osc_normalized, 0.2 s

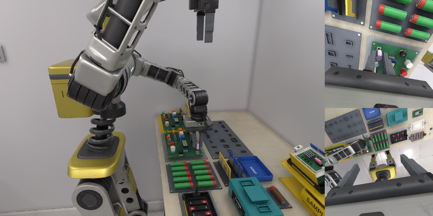R 339 -36 497, 0 0 -100, 0 -100 0, 110. L 357 90 56, 0 0 -100, -100 -5 0, 18. Base. Camera 197 -693 523, 2 94 -35, 100 -3 -3

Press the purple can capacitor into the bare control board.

[0.000, 0.000, 0.000, 0.000, 0.000, 0.000, -1.00, -0.001, 0.004, -0.011, 0.000, 0.000, 0.000, 0.99, 0.000, 0.000, 0.000]
